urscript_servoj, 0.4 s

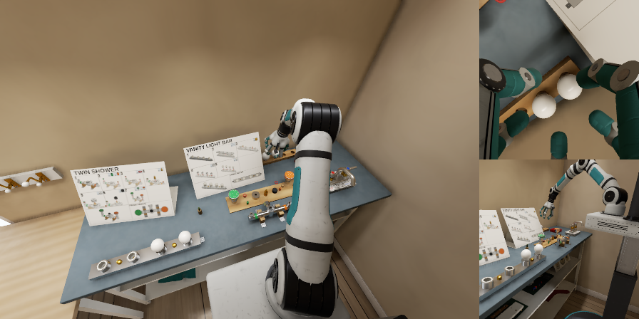R joints 26 46 81 14 43 -34, 685 -253 191, 23 7 -97, 97 -3 23, 63, tips 0 -39 147, 37 -12 146, 23 32 146, -23 32 146, -38 -12 146. Torso joints 863. Base. Camera 20 161 911, 66 -21 -72, -30 -95 0
servoj([0.4479, 0.7983, 1.4201, 0.2456, 0.7533, -0.5934])
rq_move(154)
set_thumb([0.000, -0.039, 0.147])
set_index([0.037, -0.012, 0.146])
set_middle([0.023, 0.032, 0.146])
set_ring([-0.023, 0.032, 0.146])
set_little([-0.038, -0.012, 0.146])
set_torso([0.863])
set_base([0.000, 0.000, 0.0000])

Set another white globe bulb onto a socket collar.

servoj([0.4949, 1.0671, 0.9540, 0.2637, 0.9218, -0.8023])
set_thumb([0.000, -0.040, 0.147])
set_middle([0.023, 0.031, 0.146])
set_base([0.000, 0.000, -0.0001])
